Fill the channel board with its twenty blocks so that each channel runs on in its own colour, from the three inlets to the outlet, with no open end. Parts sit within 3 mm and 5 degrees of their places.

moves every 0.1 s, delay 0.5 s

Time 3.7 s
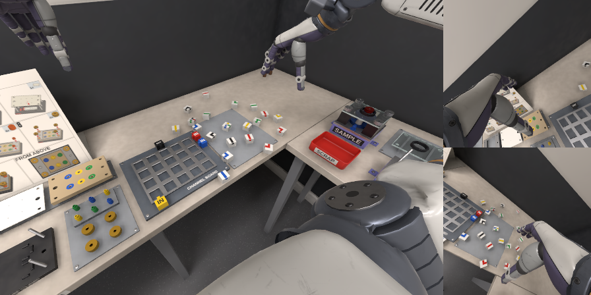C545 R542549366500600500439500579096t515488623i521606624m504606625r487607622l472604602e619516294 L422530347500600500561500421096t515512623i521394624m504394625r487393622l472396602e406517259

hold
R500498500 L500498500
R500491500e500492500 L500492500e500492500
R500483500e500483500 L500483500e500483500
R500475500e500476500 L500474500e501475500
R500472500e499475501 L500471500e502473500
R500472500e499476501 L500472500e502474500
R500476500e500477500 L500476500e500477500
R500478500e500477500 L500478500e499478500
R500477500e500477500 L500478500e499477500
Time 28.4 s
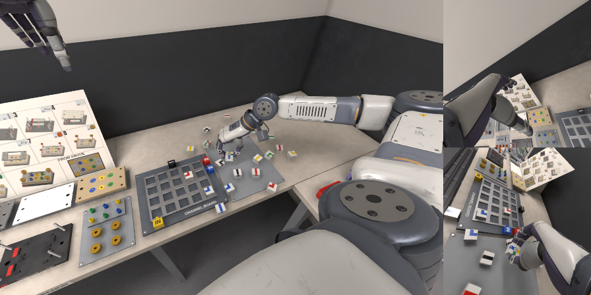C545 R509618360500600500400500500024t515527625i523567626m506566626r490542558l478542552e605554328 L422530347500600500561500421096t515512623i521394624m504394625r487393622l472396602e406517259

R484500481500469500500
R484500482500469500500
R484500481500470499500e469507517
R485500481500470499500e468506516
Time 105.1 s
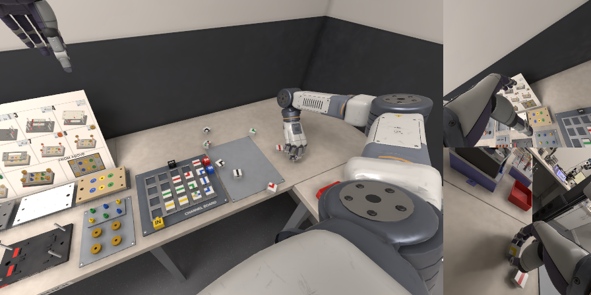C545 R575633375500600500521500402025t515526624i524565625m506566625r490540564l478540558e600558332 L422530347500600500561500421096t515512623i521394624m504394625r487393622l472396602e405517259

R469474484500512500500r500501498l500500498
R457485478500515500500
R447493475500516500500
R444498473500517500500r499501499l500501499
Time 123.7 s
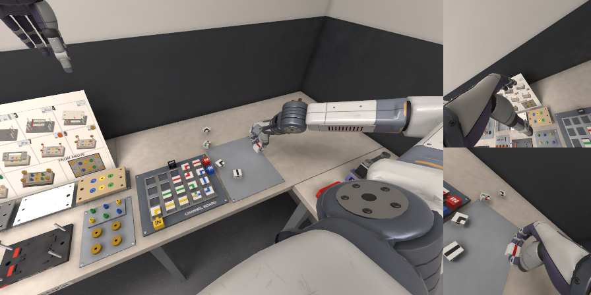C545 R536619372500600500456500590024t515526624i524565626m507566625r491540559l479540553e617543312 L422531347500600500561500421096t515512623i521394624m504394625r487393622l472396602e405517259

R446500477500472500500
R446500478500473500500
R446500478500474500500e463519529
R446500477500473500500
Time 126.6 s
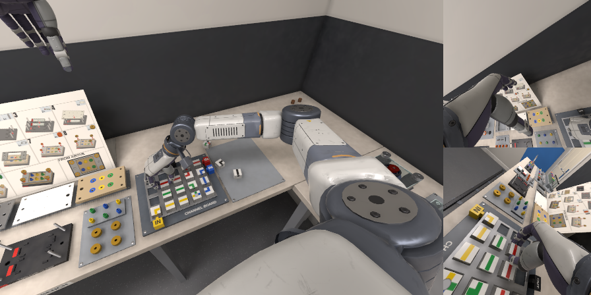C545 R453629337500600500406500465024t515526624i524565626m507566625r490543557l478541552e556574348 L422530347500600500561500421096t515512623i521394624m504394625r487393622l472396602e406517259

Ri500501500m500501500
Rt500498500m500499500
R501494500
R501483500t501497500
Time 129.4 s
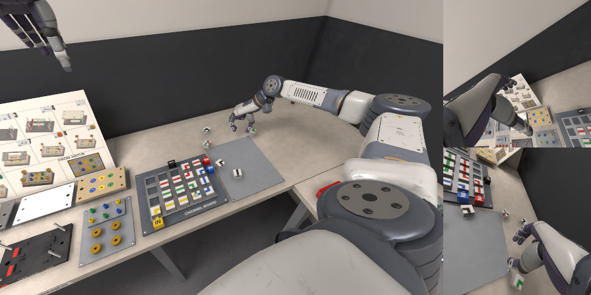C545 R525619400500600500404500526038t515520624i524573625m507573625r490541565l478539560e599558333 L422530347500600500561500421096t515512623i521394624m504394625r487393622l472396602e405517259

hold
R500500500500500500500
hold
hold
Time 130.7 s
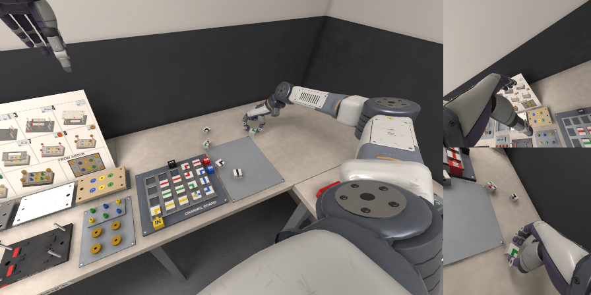C545 R538631411500600500408500540032t515524624i524571625m507570625r490541566l479539559e597561334 L422530347500600500561500421096t515512623i521394624m504394625r487393622l472396602e405517259

Rt500506499i499499500m500498499r500500499l500501499
Rt500510498m499497499r500500497l500500497
R500492500t500508498i500497499
R500478500i500496499m500496499r500500497l501500497
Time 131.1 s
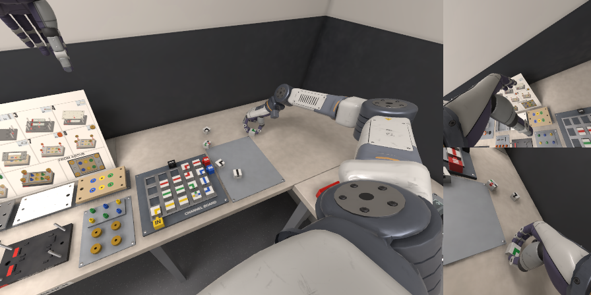C545 R538632411500600500408500540026t515526625i524567625m507566626r490541566l479539560e596562334 L422530347500600500561500421096t515512623i521394624m504394625r487393622l472396602e405517259

R495468495500498500500m500495499r500500497
R486466486500495500500l501501498
R475474475500492500500r500500497l500500498
R465485466500491500500
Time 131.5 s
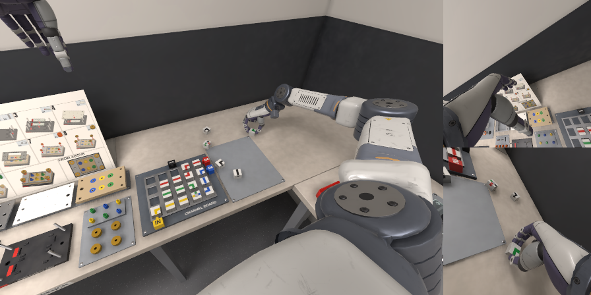C545 R538632411500600500408500540025t515527624i523567626m506566625r490541564l479539558e596562334 L422530347500600500561500421096t515512623i521394624m504394625r487393622l472396602e405517259

R457494460499489500500r500501498l500501498
R455498458499489500500
R455499457500489500500
R455500457500489500500r499501499l500501499
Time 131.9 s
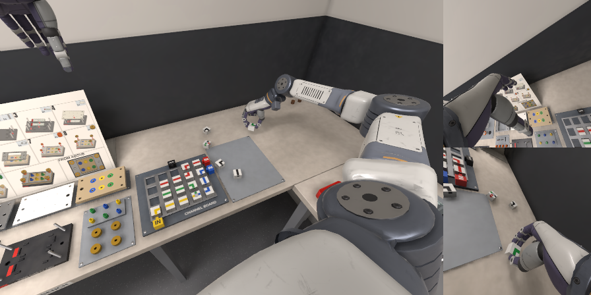C545 R535621408500600500407500536024t515527624i523566625m506566626r490541561l479540555e599559333 L422530347500600500561500421096t515512623i521394624m504394625r487393622l472396602e405517259

R455500456500489500500e490502508
R455500457499489500500
R456500457499489501500
R456501457499489501500
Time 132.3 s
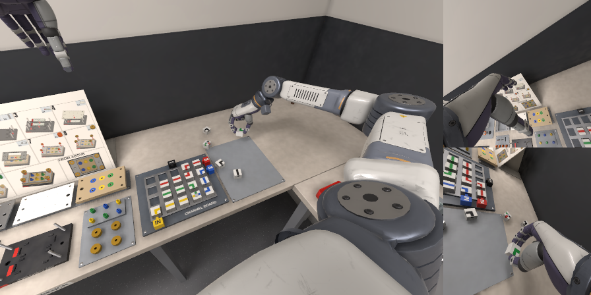C545 R519619393500600500403500523024t515527624i523566625m506565626r490541558l479540553e600557332 L422530347500600500561500421096t515512623i521394624m504394625r487393622l472396602e405517259

R456500457500489500500
R456500458500489500500
R455500458500489500500
R455500457500489501500e467508516
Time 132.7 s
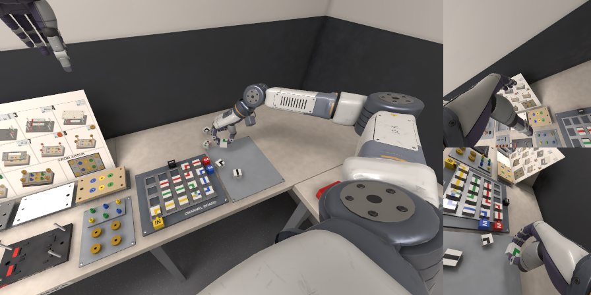C545 R502618376501600500400501508024t515527624i523566625m506565626r490542558l479541552e596558335 L422530347500600500561500421096t515512623i521394624m504394625r487393622l472396602e405517259

R455499457500489501500
R456500457500489500500
R456501457499490500500
R456501457500490500500
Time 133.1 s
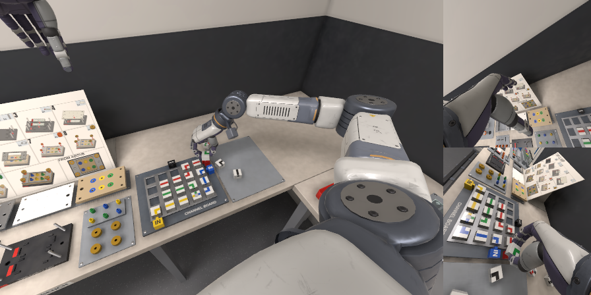C545 R486619360500600500400500494024t515527624i523566625m506565626r490542558l479541552e589562340 L422530347500600500561500421096t515512623i521394624m504394625r487393622l472396602e405517259

R457503459500489501500
R461506462500489500500
R467510468500490500500
R475511476500492500500e468508501
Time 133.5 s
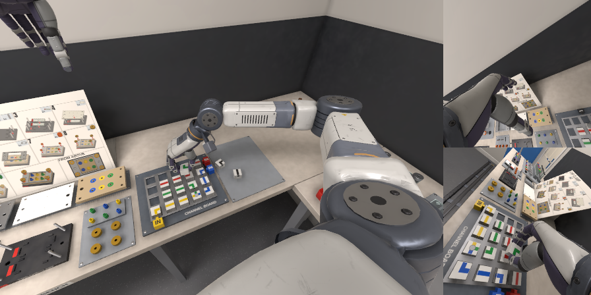C545 R469619343500600500402500479024t515527624i523566625m506565626r490542558l479541552e575566345 L422530347500600500561500421096t515512623i521394624m504394625r487393622l472396602e406517259

R485510486500494501500e482504500
R494505494
hold
hold
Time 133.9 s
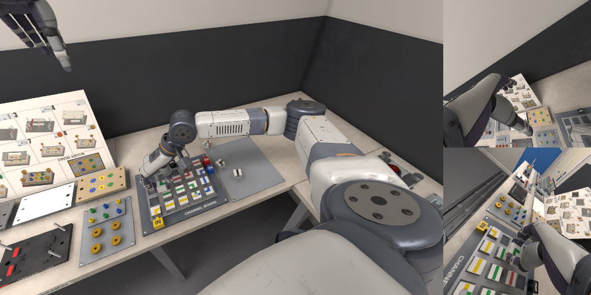C545 R453620327500600500406500465024t515527624i523566625m506565626r490542558l479541552e558571349 L422530347500600500561500421096t515512623i521394624m504394625r487393622l472396602e406517259

hold
R499508500500499500500
R499515500500497500500
R500518500
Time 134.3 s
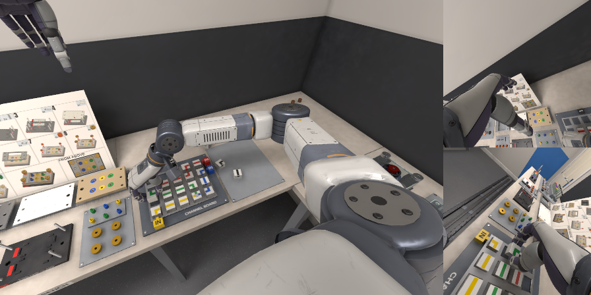C545 R447624322500600500409500459024t515527624i523566625m506565626r490542558l479541552e549574349 L422530347500600500561500421096t515512623i521394624m504394625r487393622l472396602e405517259

R500514500
R500508500
R500504500t501506499i500498499m500497498
R500501500t500502500i500499500m500499500
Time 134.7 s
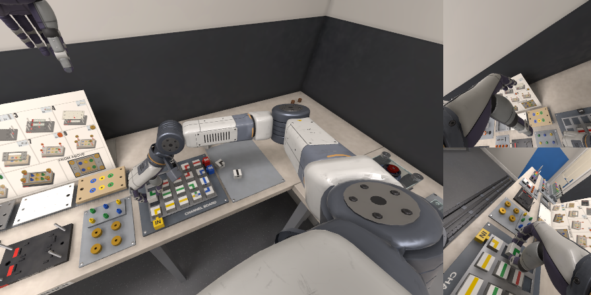C545 R447625322499600500409500458024t515527624i523566625m506565626r490542558l479541552e549574349 L422530347500600500561500421096t515512623i521394624m504394625r487393622l472396602e405517259

R500500500t500499500i500501500m500501500
R500499500t500497500i500503500m500503500
hold
hold
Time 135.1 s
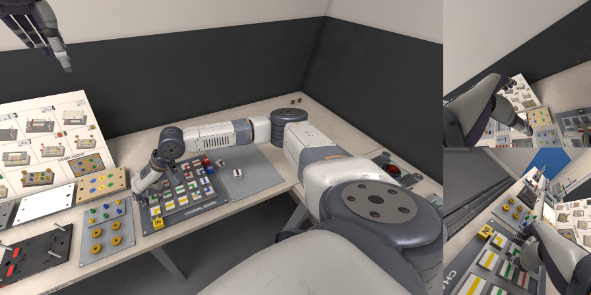C545 R447630322499600500410500457024t515527624i523566625m506565626r490542558l479541552e549577348 L422530347500600500561500421096t515512623i521394624m504394625r487393622l472396602e405517259

hold
hold
R500489500t500498500
R502478501500499500500t500494500i500503500m500506500r500500501l500499501
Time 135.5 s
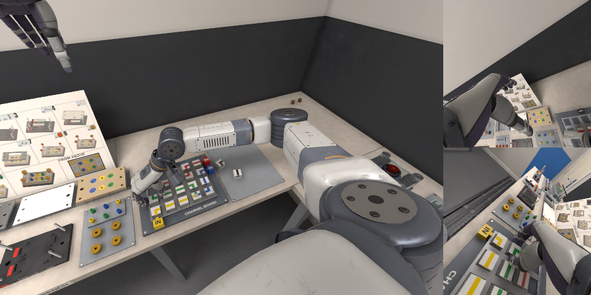C545 R447630322499600500410500457028t515525624i524568625m506568626r490542558l479541552e549577348 L422530347500600500561500421096t515512623i521394624m504394625r487393622l472396602e405517259

R511471505500492500500i500504500m500505500r500500503
R523475509500485500500t500498500r500499504l500498505
R538485515500479500500r500500504
R549494519500476500500r500500503
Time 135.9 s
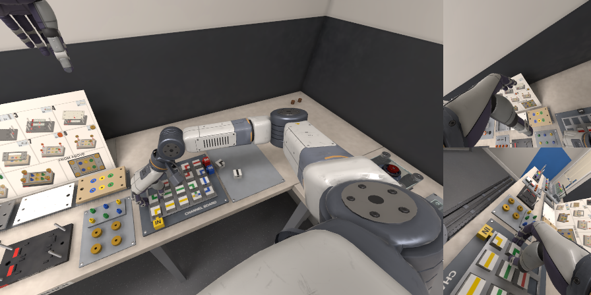C545 R447630322500600500410500457030t515524624i524569625m506569625r490542558l479541552e549577348 L422530347500600500561500421096t515512623i521394624m504394625r487393622l472396602e405517259

R554500522500475499500r500500502l501500503
R556501522500474499500r500500502l501500502
R555501522499474499500e530490495
R555501521499474499500r500500501l500500501
